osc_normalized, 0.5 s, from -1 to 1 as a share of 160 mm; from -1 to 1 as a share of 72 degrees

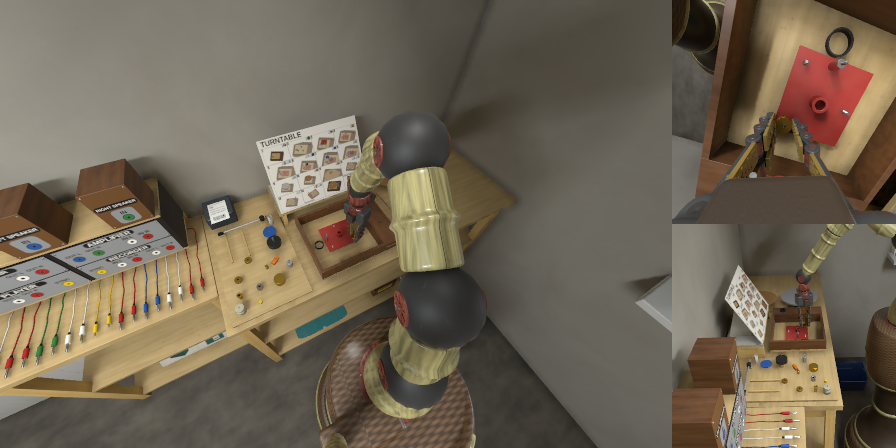R 531 -141 65, 0 0 -100, 92 40 0, 26. Base. Camera 46 160 899, 54 -24 -80, -41 -91 0

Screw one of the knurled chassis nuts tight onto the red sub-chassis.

[0.000, 0.002, -0.002, 0.000, 0.000, -0.156, 0.70, 0.000, 0.000, 0.000]
